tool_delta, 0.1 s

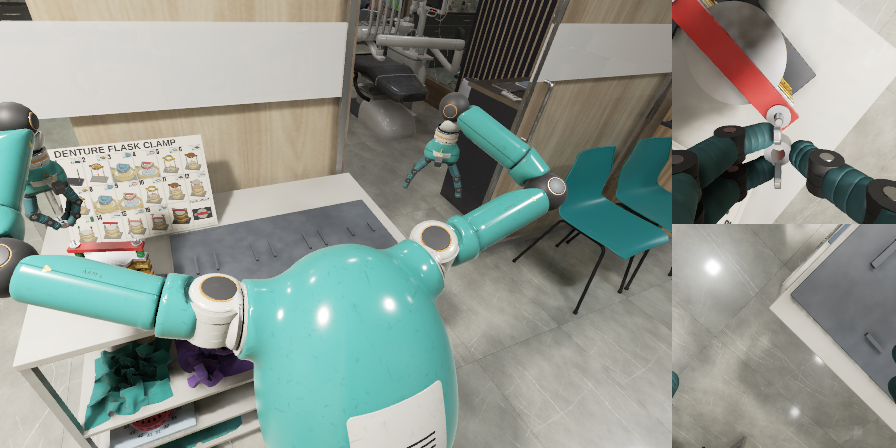R 319 548 908, 0 100 0, -95 0 31, 126, tips 0 -75 146, 12 74 147, -12 74 147. L -582 554 668, 0 100 0, -58 0 -82, 6, tips 0 11 146, 12 -13 147, -12 -11 146. Base. Camera 810, 5 61 79, 100 -8 0

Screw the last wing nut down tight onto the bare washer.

L500500510500500500494t500491496i500508497m500506498
